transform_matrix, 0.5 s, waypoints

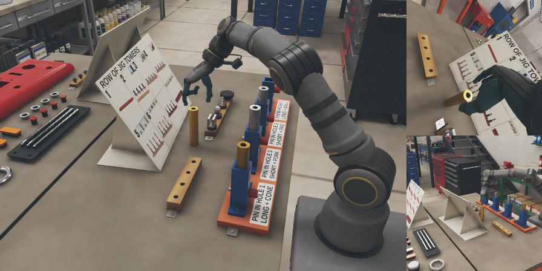R 493 -255 1041, -1 1 -100, 84 54 -1, 36, tips 13 5 104, 13 72 105, 6 36 62. Base. Camera 220 636 1521, 23 -81 -54, -96 -27 0
matrix: -0.535 0.845 -0.013 0.493 0.845 0.535 0.009 -0.255 0.015 -0.006 -1.000 1.041; gripper: 0.036; thumb: 0.013 0.005 0.104; index: 0.013 0.072 0.105; middle: 0.006 0.036 0.062
base: 0.000 0.000 0.000

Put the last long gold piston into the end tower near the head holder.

matrix: -0.502 0.865 0.000 0.506 0.865 0.502 0.006 -0.260 0.006 0.003 -1.000 1.029; thumb: 0.013 0.006 0.104
